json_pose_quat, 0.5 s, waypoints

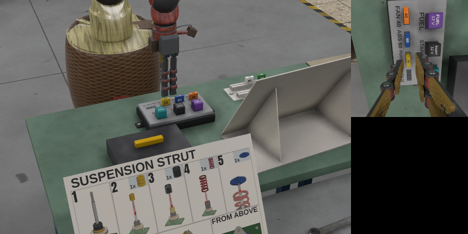R 561 95 923, 3 1 -100, 99 14 3, 23. Camera 1930 -206 1745, -81 19 -55, 23 97 0
{"arm": {"position": [0.561, 0.095, 0.923], "rotation": [0.009, 0.655, 0.755, 0.012], "gripper": 0.023}}

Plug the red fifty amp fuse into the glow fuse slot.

{"arm": {"position": [0.532, 0.290, 0.935], "rotation": [0.085, 0.637, 0.733, 0.224]}}
